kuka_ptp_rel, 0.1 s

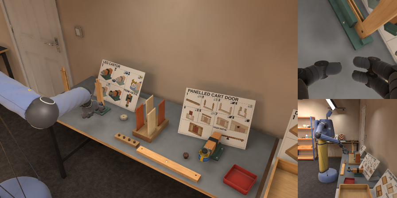R joints 62 58 -94 111 -31 -15 127, 699 -194 86, 32 48 -81, 94 -11 31, 20, tips 0 -22 158, 15 20 160, -15 20 160. Torso joints 890. Base. Camera 320 -1587 1101, 42 73 -54, 86 -51 -2

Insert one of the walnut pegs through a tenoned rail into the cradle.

PTP_REL {A1 1.29, A2 -0.06, A3 -0.44, A4 -1.13, A5 -2.55, A6 0.99, A7 -1.01}
GRIP(19.9)
